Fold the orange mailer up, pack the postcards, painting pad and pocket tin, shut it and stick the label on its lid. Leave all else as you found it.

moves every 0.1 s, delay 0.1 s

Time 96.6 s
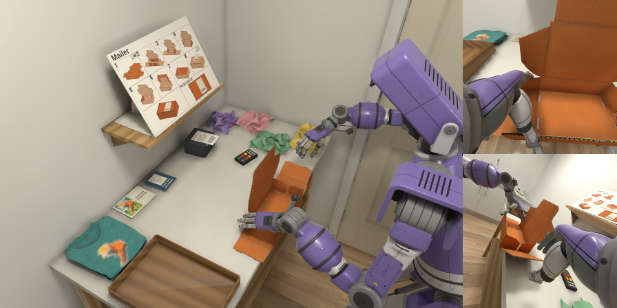C539 R583743543465590474425456451052t515513625i521580625m504580625r487581621e683698544 L535759466522581554597488479096t491525612i522365606m504347602r483354597e599740384

R501519508496491508500
R499521503496493506500
R497521498496495504500
R496521496497496504500
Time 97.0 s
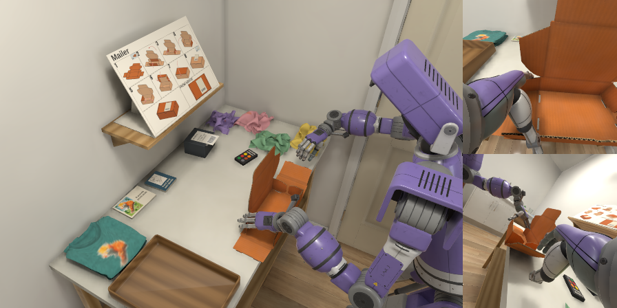C539 R584751546458583462439444444052t515513625i521580625m504580625r487581621e673707540 L535759466522582554597488479096t491525612i522365606m504347602r483354597e599740384

R496522495497497504500
R497520496497497503500
R498513497
hold
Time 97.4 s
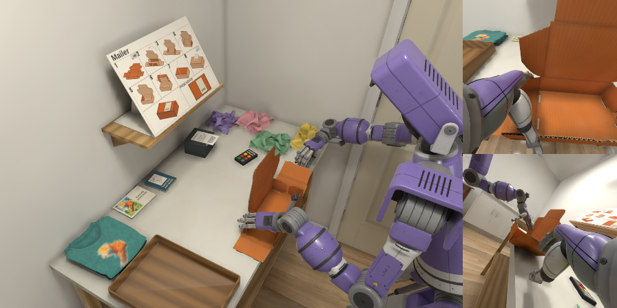C539 R582759544456578456445437445052t515513625i521580625m504580625r487581621e665712537 L535759466522582554597488479096t491525612i522365606m504347602r483354597e599740384

hold
R500501500500500500500
R500501500
hold
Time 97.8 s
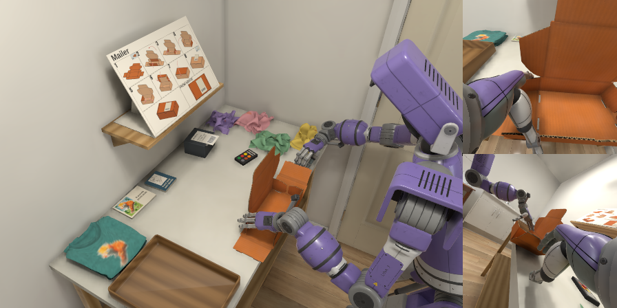C539 R582761544456578455446437444052t515513625i521580625m504580625r487581621e663712536 L535759466522581554597488479096t491525612i522365606m504347602r483354597e599740384

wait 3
R500500500
hold
hold
R493497489501498499500
R485494477502495498500e499498501
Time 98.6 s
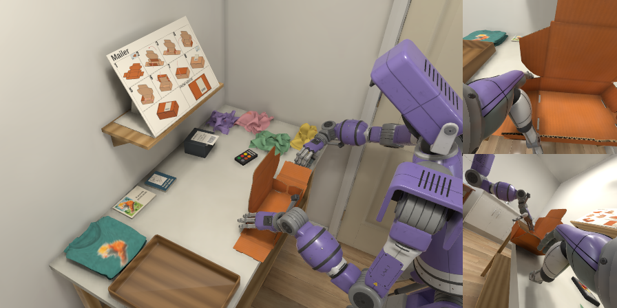C539 R582760544456578455446437444052t515513625i521580625m504580625r487581621e664712536 L535759466522581554597488479096t491525612i522365606m504347602r483354597e599740384

R481492471503494497500e497497502
R481490473504494497500e496496503
R482486474506494495500
R483483475507494494500
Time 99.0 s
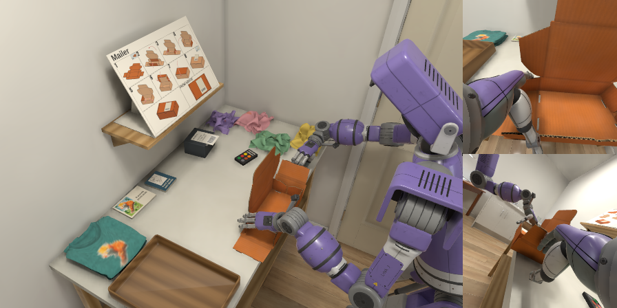C539 R574757532464582456448443436052t515513625i521580625m504580625r487581621e663711537 L535759466522582554597488479096t490524612i522365606m504347602r483354597e599740384

R483482475506495495500
R484483475505496497500
R485486476503497498500
R486490478502498498500
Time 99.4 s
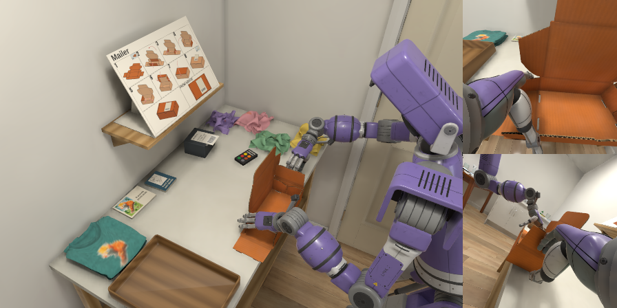C539 R568750522472588461449452428052t515513625i521580625m504580625r487581621e660709539 L535759466522582554597488479096t490524612i522365606m504347602r483354597e599740384

R487496479502498498500
R488502481503499499500
R490508483503500499500
R491512484503499498500i500505501m500502500
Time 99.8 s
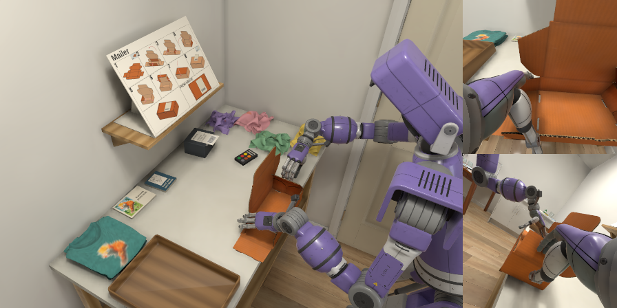C539 R563749514475590464450456426050t515513625i521576625m504580625r487581621e656709538 L535759466522581554597488479096t490524612i522365606m504347602r483354597e599740384

R492516488505498496500i500506501m500501500e487499497 Lt493496499
R494518492507497495500i500506500 Lt489496497r499499498
R496513496506498497500 Lt489498496r499498496
Ri500501500 Lt492498496r499499499
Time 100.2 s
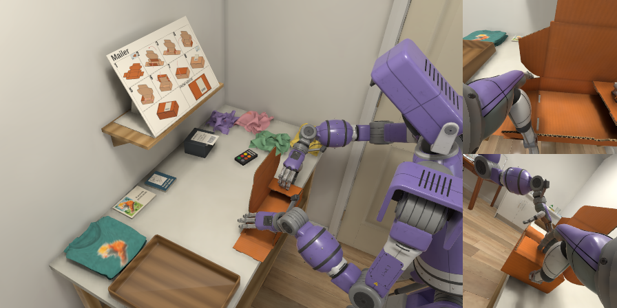C539 R560755510481594470450465421053t515513625i521582625m504580625r487581621e651709537 L535759466522581554597488479096t483523609i522365606m504347602r482354596e600739384

Ri500498500 Lt494498497r500501501
Lt497498499r501502503
hold
R500502500501500499500t500502500i500498500m500498501r500498500
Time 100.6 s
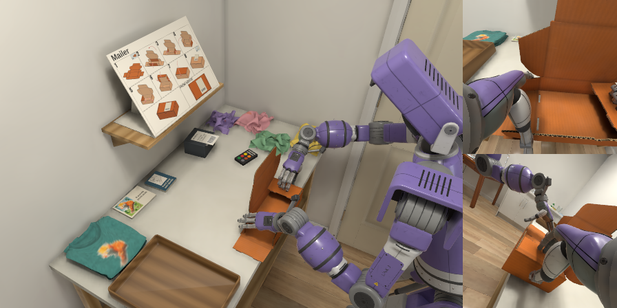C539 R560756509481594471450465421052t515513625i521581625m504581625r487581621e650709537 L535759466521582554597488479096t477523606i522365606m504347602r482354597e600740384

R499504498504500497500t500505500i500495500m500495501r500495500
R498507496507500495500i500495500m500495500r500495500
R498508496510500494500t500505500i500495500m500494500r500495500
R499508497511500493500t500504500i500495500m500501500r500495500
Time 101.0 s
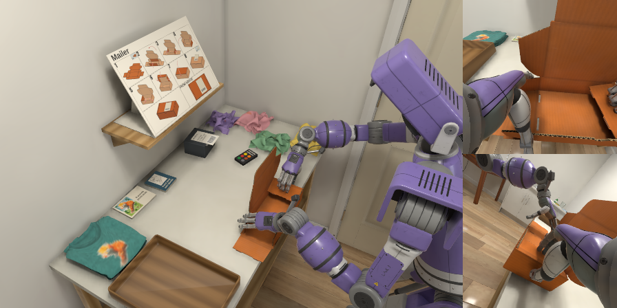C539 R560758509486596478448473419044t515518625i521576625m504576625r487576621e649708537 L535759466521582554597488479096t477523606i522365606m504347602r482354597e600740384

R499508499510500493500t500505500i500495500m500502500r500495500
R499510500509500493500t500504500i500499500r500495500
R499510500509500494500t500505500i500501500r500495500
R500510500508500495500t500505500r500500501
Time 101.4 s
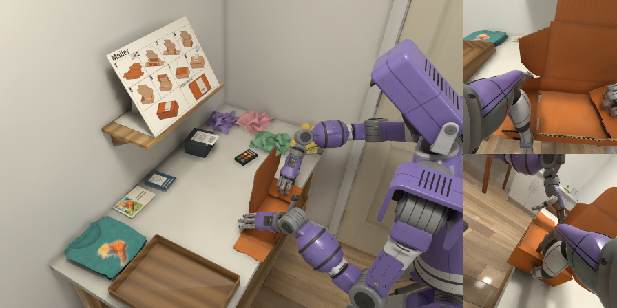C539 R560761509495600492447490416037t515523625i521573625m504578625r487570621e645706537 L535759466521582554597488479096t477523606i522365606m504347602r482354597e600740384

R500509501507500496500t500505500r500501500
R500508501507500496500t500507498i500495499m500498499r500499500
R500506501505500497500
R501503501t500506498i500494499m500497499
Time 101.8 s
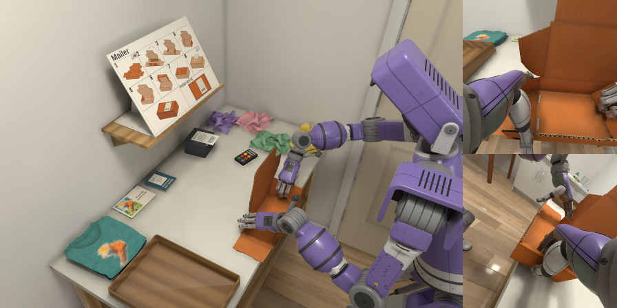C539 R560764509501600502446502416031t515528624i521572625m504577625r487571622e642705537 L535759466521582554597488479096t477523606i522365606m504347602r482354597e600740384

R501502501t500506499m500497500r500498499
R501502501t501506499r500497499
R500501501t501506499i500496500
R500501501t501508498i500495499m500498500
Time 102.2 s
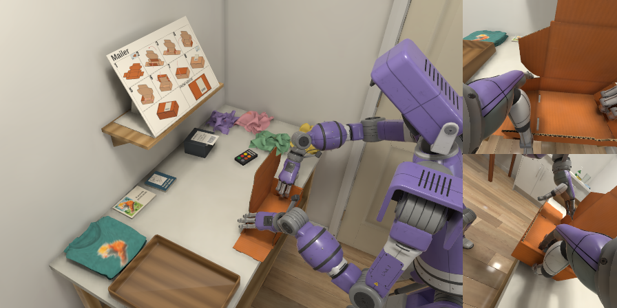C539 R561765510501600503446503416026t515531623i521569625m504573624r487569621e642705537 L535759466521582554597488479096t477523606i522365606m504347602r482354597e600740384

R500501501t501508498i500494499m500498500
R500501501t501509498i500493499m500497500
R501501502499501500500t501510498i500493499r501497500
Rt501511497i499491498m500498500
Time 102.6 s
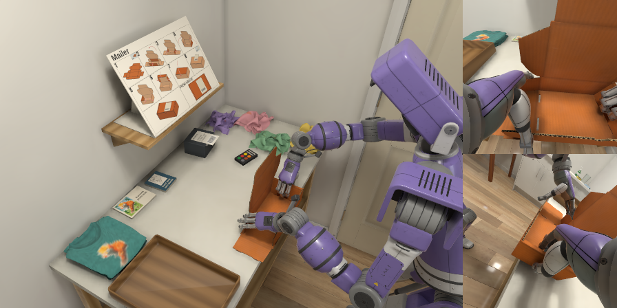C539 R561765510501600503446503416022t516533623i521569625m504571624r487569621e642705537 L535759466521582554597488479096t477523606i522365606m504347602r482354597e600740384

R501501502499500501500t501513496i499489497m500497499r500496499
R501501502499500501500t501514496i499488497m500496499r500495499
R501501502t501514495
R501501502499500500500t502515495i500488497
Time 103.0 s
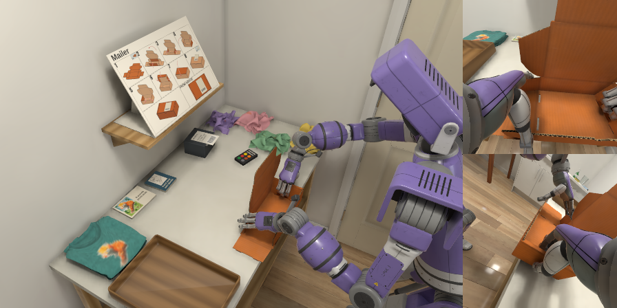C539 R561765510500600501446501416020t515534623i521568625m504569624r487568621e643705537 L535759466521581554597488479096t477523606i522365606m504347602r482354597e600740384

Rt502516494i500487496m500496499r500495499
Rt502517494i500486496
Rt502518494i499485496
Rt502519493m500495499r501494498
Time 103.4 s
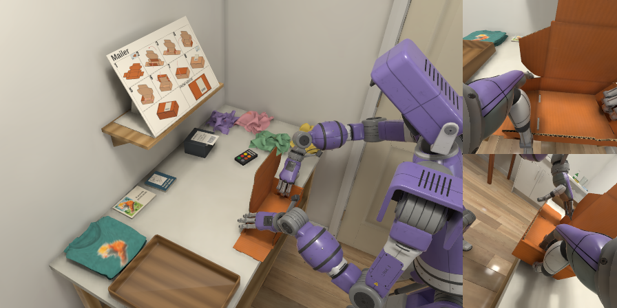C539 R561765511500600500446500416019t515534623i521567625m504569624r487568622e643705537 L535759467522581554597488479096t477523606i522365606m504347602r482354597e600740384

Rt502520492i499484495
Rt502522492i500483495m500494498
R500501502498500501500
R500501502497500502500t502524491i500482495
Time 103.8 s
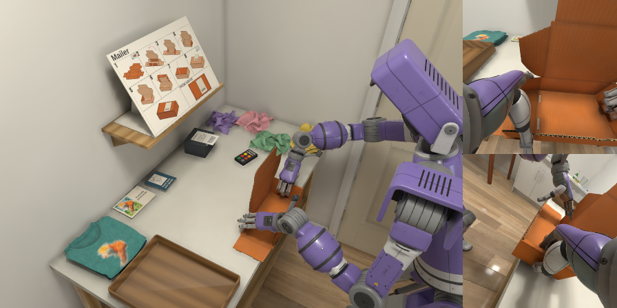C539 R561765511500600500446500416018t515535623i521567625m504568624r488567621e643705537 L535759467522581554597488479096t477523606i522365606m504347602r482354597e600740384

R500501502497501502500t502525490i499482494m501494498
R500500500498501502500t502524489i499482494m501494498r500495499
R500500499497500502500t502523490i499483494m500494499r500495499
R499499499i499485494m500496499r500498500
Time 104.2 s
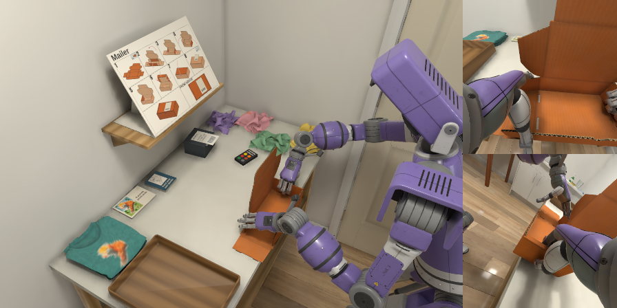C539 R562765512497600496446495416004t516542621i521560624m505563623r488563620e645706537 L535759466521582554597488479096t476522605i522365606m504347602r482354597e600740384

Ri499485494r500498500
Rt502520491i499484494m500497499
Rr500497499
Rt502521491m500496499
R499499498
R498499497502500499500
R498500497504500498500
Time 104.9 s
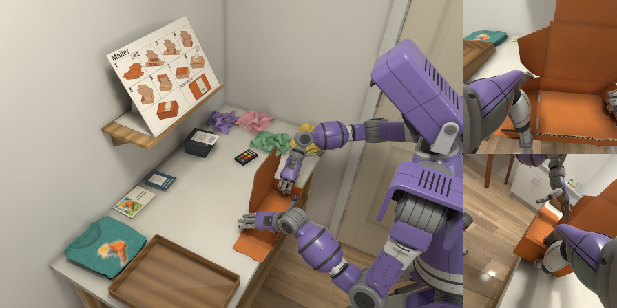C539 R562765512497600495446494416004t515542622i520560624m504562623r488562621e646706537 L535759466521582554597488479096t476522605i522365606m504347602r482354597e600740384

R498501497504500498500
R498503497504499497500
R498505497504499497500e492496500
R498507497504500497500 Lt504499504r500501501
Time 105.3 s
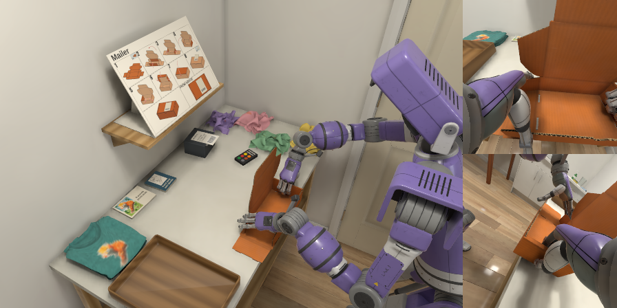C539 R561765511500600500446500416004t515541622i520559624m504561623r488562620e644705537 L535759466521582554597488479096t476522606i522365606m504347602r482354597e600740384

R498509497505500497500 Lt508500505
R499511498504500497500 Lt510500505
Rt503525487i500486495r500499500 Lt502498502r500501500
Lt497497500
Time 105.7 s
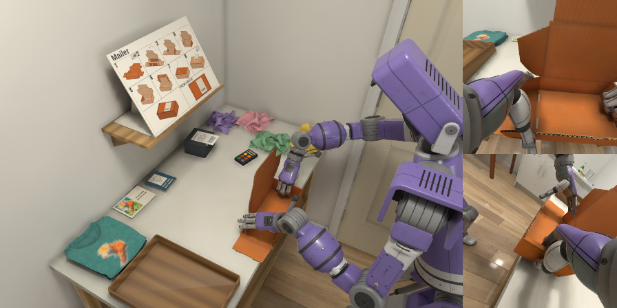C539 R561765511503600506446507416004t515540623i520559624m504560623r488561620e641704537 L535759466521582554597488479096t483522610i522365606m504347602r482355597e600740384

Lt493496499
Lt493498497r500499500
R499501500500500500500 L499501500500500500500t494500497
Lt498502497
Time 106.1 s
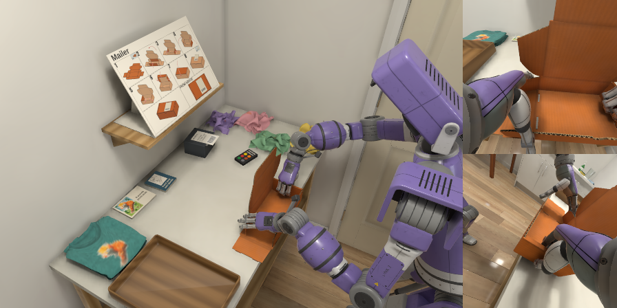C539 R561766511504600506446507416004t516540622i521559624m504560623r488561620e641704537 L536759466521582554597488479096t478520609i522364605m504347602r482355597e600740384

Lt502502500
Lt503499502r500501501
Lt503498503r500500499
Lt502497503r500499498
